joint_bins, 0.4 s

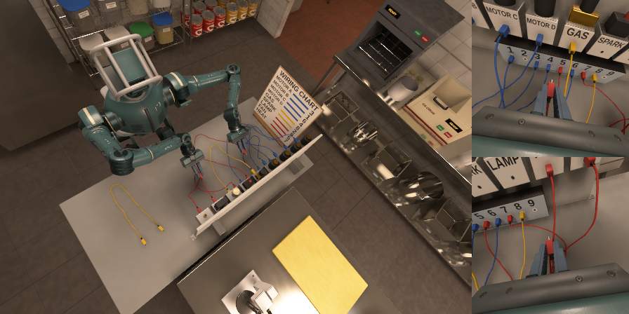R joints 115 -1 -109 105 64 -78 111, 470 75 127, 73 0 -68, 1 -100 1, 13. L joints 114 79 -104 124 63 -63 53, 499 337 171, 73 1 -68, 1 -100 0, 13. Torso joints 331. Base. Camera 768 -191 1267, -21 38 -90, 60 77 19

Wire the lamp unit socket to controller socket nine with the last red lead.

100 101 113 56 119 155 100 0 129 129 128 128 129 128 127 0 127 128 128 128
